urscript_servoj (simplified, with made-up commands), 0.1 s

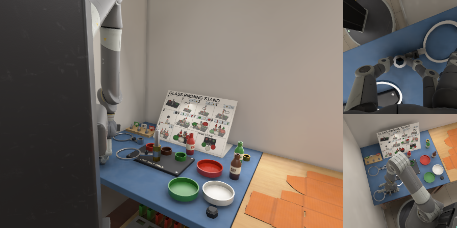R joints 24 46 6 129 11 14 -58, 408 -72 31, -6 16 -98, 94 35 0, 27, tips 0 -26 176, 30 123 158, 0 24 178, -30 122 159. Torso joints 882. Base. Camera -484 -128 499, 92 -26 -29, -26 -96 5
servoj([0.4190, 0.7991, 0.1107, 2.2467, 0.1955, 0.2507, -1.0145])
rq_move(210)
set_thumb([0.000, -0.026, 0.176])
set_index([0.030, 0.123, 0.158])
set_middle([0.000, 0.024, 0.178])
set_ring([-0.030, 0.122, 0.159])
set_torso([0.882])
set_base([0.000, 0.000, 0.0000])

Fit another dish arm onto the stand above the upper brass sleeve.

servoj([0.4176, 0.7835, 0.1094, 2.2536, 0.1901, 0.2612, -1.0168])
rq_move(239)
set_thumb([0.000, 0.001, 0.164])
set_index([0.030, 0.116, 0.164])
set_middle([0.000, -0.017, 0.157])
set_ring([-0.030, 0.115, 0.165])
